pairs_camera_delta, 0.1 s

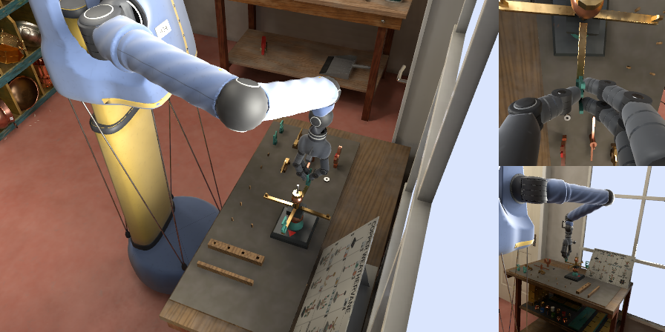R 211 28 1669, -5 70 71, -90 -34 27, 0, tips 0 -12 176, 15 9 177, -15 9 177. Base. Camera 1413, -3 -70 -72

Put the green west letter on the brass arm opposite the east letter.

position x=+0 y=+2 z=+2 grip=+1 thumb thumb_x=+0 thumb_y=+22 thumb_z=-11 index index_x=+0 index_y=-17 index_z=-7 middle middle_x=+0 middle_y=-17 middle_z=-7 | base forward=+0 left=+0 turn_left=+0.0
